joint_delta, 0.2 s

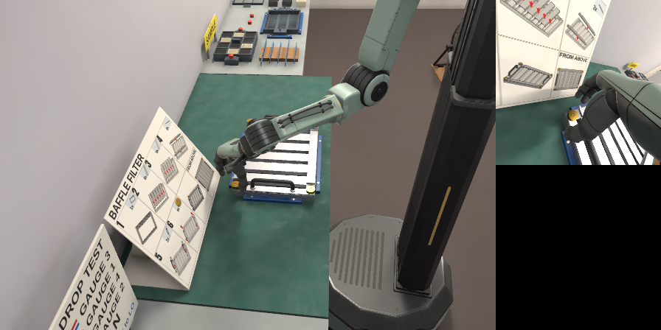R joints -48 11 82 -38 -91 85, 500 275 70, 2 -1 -100, 78 -63 2, 72, tips 19 9 149, 30 101 150, 8 98 150, -13 49 80. Torso joints 811. Base. Camera 160 1151 976, 23 -70 -67, -96 -26 -6

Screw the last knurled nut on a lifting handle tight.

R496496502497498504481t500511500i500490500m500490500r500500499 B500500500
